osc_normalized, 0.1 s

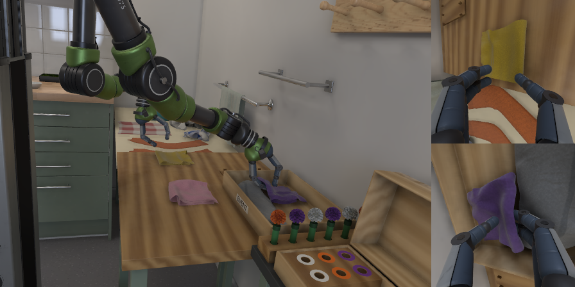R 642 14 45, 38 -24 -89, -92 4 -40, 13, tips 0 -16 145, 12 15 146, -12 15 147. L 325 403 67, 52 -29 -80, -84 0 -54, 39, tips 0 29 146, 12 -28 147, -12 -27 146. Camera 199 -919 455, 25 93 -28, 97 -23 10

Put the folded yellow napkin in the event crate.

[-0.006, 0.000, 0.004, 0.000, 0.000, 0.000, 0.70, 0.000, -0.012, 0.000, 0.000, 0.012, 0.000, 0.000, 0.000, 0.000, 0.000, 0.000, 0.000, 0.000, 0.000, 0.000, 0.38, 0.000, 0.000, 0.000, 0.000, 0.000, 0.000, 0.000, 0.000, 0.000]
